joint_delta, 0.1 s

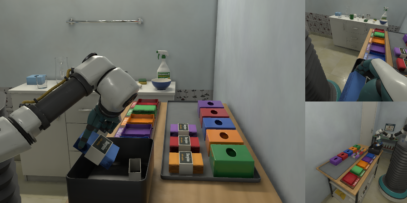R joints 14 47 111 99 -100 -16, 353 -253 180, -45 26 -85, 50 87 0, 75, tips 15 -1 125, 24 88 125, 7 90 125, -10 43 56, -22 42 51. Torso joints 399. Base. Camera 206 -987 486, 41 87 -28, 90 -43 -1

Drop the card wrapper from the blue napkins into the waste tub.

R542458412536424534485t500513501i500494500m500495499r500499500l501500500 B500500500
